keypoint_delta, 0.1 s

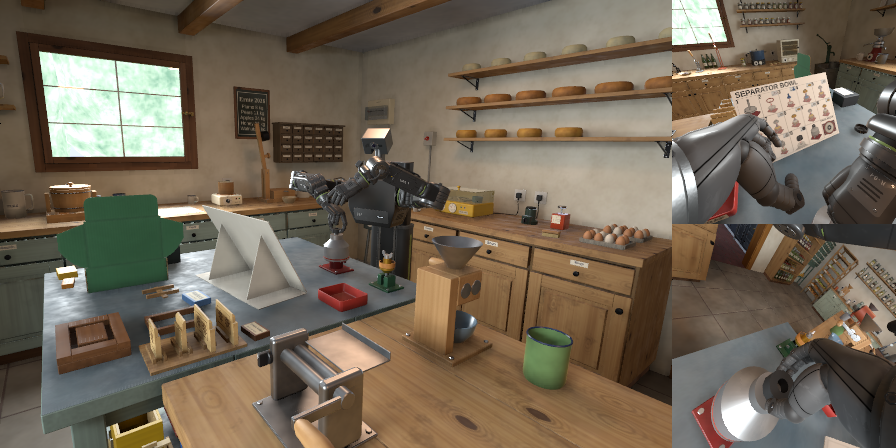R 9 327 1492, 0 100 0, 82 0 -57, 32, tips 13 16 104, 20 61 105, 6 61 105, -9 36 47, -18 35 42. L 0 209 1394, -38 80 46, 78 0 63, 25, tips 13 -13 90, 14 -66 91, 5 -37 62, -8 -34 55, -18 -33 50. Base. Camera 491, 0 20 98, 100 -2 0

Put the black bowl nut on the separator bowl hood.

R501501501524499502476499497t503529490i498485496m499486495r500499501l500500500 Lt500500500m500500499r500500500l500500500
